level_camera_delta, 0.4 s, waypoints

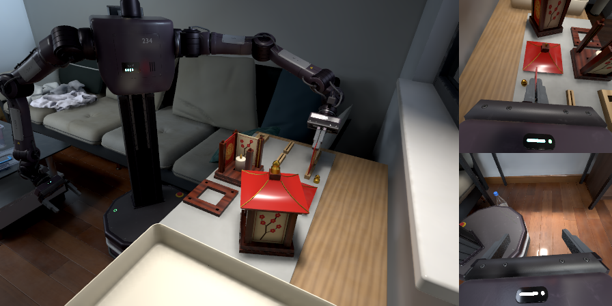R -669 815 931, 77 57 -27, -32 0 -95, 110. L 336 449 862, -34 67 -66, -89 0 46, 2. Base. Camera 1338, 3 50 87, 100 -5 0

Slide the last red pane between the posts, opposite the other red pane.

R500500500 L460434495500500500498 B500500500
